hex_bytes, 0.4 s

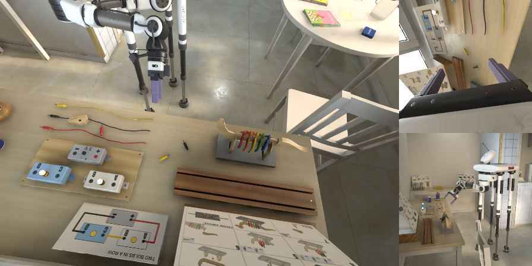R -113 534 430, -1 72 -69, -4 69 72, 102. Base. Camera 1432, 7 88 47, 100 -8 0

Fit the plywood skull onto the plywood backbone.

ABD7BE808501887A0C11E800800800
